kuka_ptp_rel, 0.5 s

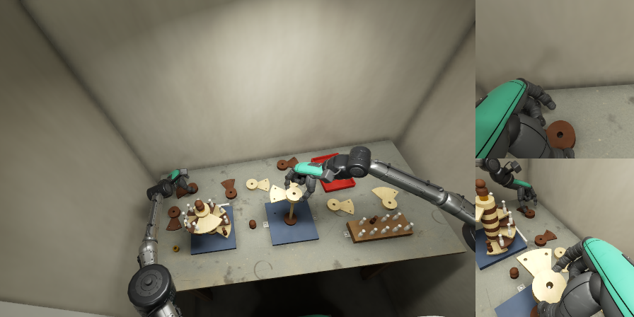R joints 90 41 -72 99 92 -60 32, 511 -3 1074, -24 37 -90, 84 54 0, 29, tips 15 16 125, 15 74 125, 6 45 62, -10 43 56, -22 42 51. L joints 90 42 -101 40 114 -35 17, 724 386 905, 14 -40 -91, -94 -34 0, 40, tips 15 -9 125, 15 -85 126, 6 -43 74, -10 -40 66, -21 -39 60. Torso joints 259. Base. Camera 158 139 1741, 62 2 -79, -11 -99 -12

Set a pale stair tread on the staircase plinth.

R: PTP_REL {A1 -4.26, A2 1.11, A3 -3.35, A4 1.17, A5 -3.25, A6 5.60, A7 -0.99}
R: GRIP(13.5)
L: PTP_REL {A1 -0.05, A2 -0.07, A3 0.04, A4 -0.13, A5 0.05, A6 -0.02, A7 -0.09}
L: GRIP(40.1)
